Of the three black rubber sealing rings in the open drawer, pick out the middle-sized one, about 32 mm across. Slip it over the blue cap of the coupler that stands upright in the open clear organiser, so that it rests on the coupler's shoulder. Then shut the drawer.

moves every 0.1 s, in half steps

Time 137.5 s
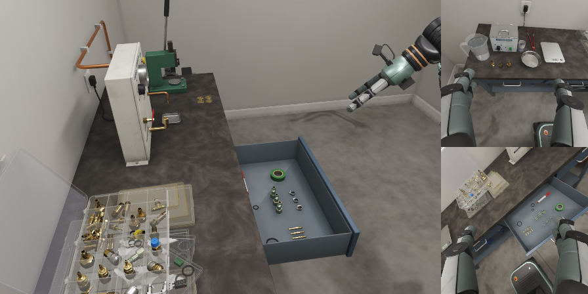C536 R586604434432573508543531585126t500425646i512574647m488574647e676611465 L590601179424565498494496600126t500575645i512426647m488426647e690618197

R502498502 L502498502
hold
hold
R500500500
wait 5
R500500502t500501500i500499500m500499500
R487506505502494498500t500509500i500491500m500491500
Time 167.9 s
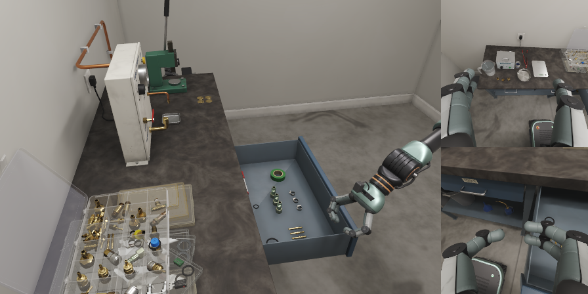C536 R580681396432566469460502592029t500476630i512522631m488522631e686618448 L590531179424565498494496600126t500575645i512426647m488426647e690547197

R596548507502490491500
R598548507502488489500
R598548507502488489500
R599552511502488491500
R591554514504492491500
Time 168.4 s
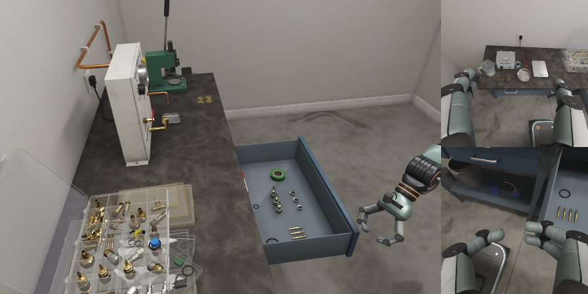C536 R604693398440571464452504588029t500476630i512522631m488522631e698608449 L590531179424565498494496600126t500575645i512426647m488426647e690547197

R574562530504502491500
R554572547505512493500
R520572563507522494500
R490566572507530496500
R470556566505530497500
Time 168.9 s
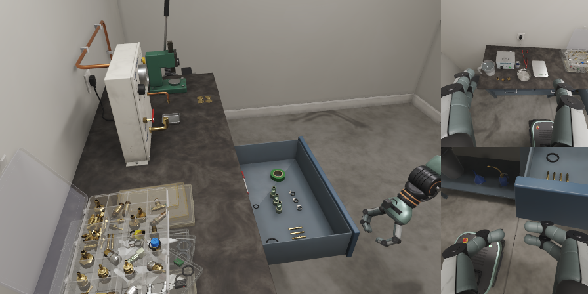C536 R613713413439577478467501594029t500476630i512522631m488522631e704611442 L591531179424565498494496600126t500575645i512426647m488426647e690547197

R463542547503524497500
R463524527502514500500
R465510510502506500500
R461502499500502502500
R452500494499502504500
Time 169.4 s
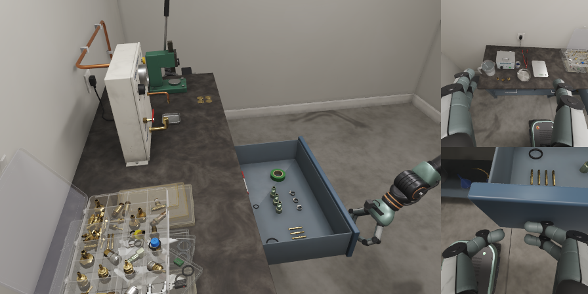C536 R604718418438577485476500597028t500476630i512521629m488522631e699620439 L590531179424565498494496600126t500575645i512426647m488426647e690547197

R435500492498502509500
R409496488495500515500
R398496486496500517500i500503503
R396496484496500519500i500503504
R396496484496498519500
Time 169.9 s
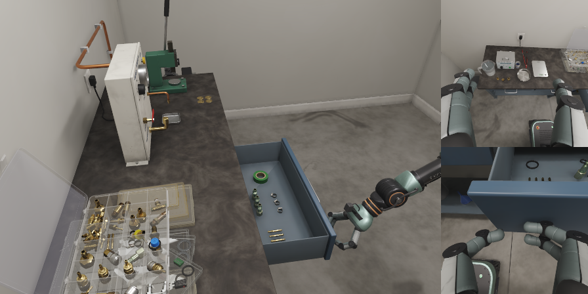C536 R583718416428567484478501598029t500476630i512522629m488522631e690630432 L591531179424565498494496600126t500575645i512426647m488426647e690547197

R398496486498498517500i500503504
R399496488497500515500
R399496488497500513500
R396496486498500511500
R396496486499498506500i500503503
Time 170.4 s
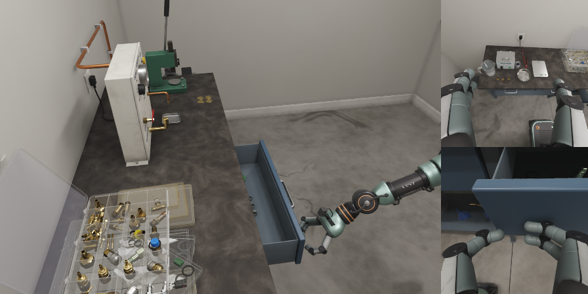C536 R558718413421559483479501598029t500476630i512522631m488522631e673640423 L591531179424565498494496600126t500575645i512426647m488426647e690547197

R399494488501498504500
R401494487
R399494488500498502500
R398494486
R409494488i500502502
